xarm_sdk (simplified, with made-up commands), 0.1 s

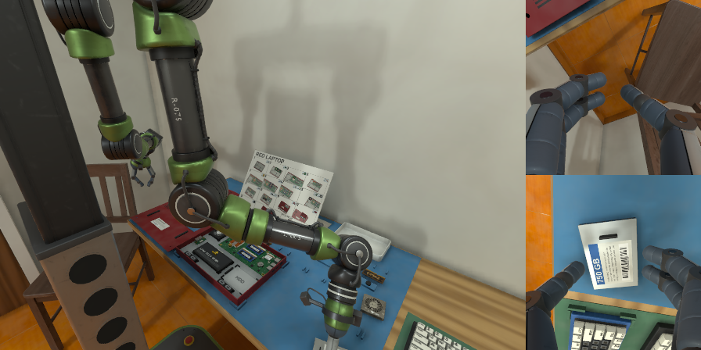R 216 -500 51, 0 1 -100, 95 32 0, 62, tips 0 -40 146, 12 39 146, -12 39 147. L 265 560 107, 0 0 -100, -87 50 0, 15, tips 0 16 146, 12 -16 147, -12 -16 146. Base. Camera -157 -624 652, 67 61 -41, 67 -74 0
right.set_servo_cartesian([215.7, -500.1, 51.5, 179.9, -0.5, 108.9])
right.set_gripper_position(417)
right.move_thumb(0.0, -40.0, 145.7)
right.move_index(11.5, 38.9, 146.5)
right.move_middle(-11.5, 38.9, 146.9)
left.set_servo_cartesian([264.5, 560.2, 107.4, 179.8, 0.2, -119.9])
left.set_gripper_position(102)
left.move_thumb(0.0, 16.5, 145.6)
left.move_index(11.5, -15.8, 147.0)
left.move_middle(-11.5, -15.9, 146.4)
base.move(0.0, 0.0, 0.0)

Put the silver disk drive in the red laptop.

right.set_servo_cartesian([215.2, -509.5, 39.0, 180.0, 0.1, 109.8])
right.set_gripper_position(419)
right.move_thumb(0.0, -40.3, 145.7)
right.move_index(11.5, 39.2, 146.5)
right.move_middle(-11.5, 39.3, 146.9)
left.set_servo_cartesian([264.4, 560.0, 107.5, 179.8, 0.2, -119.9])
left.move_thumb(0.0, 17.2, 145.4)
left.move_index(11.5, -15.5, 146.9)
left.move_middle(-11.5, -16.0, 146.3)
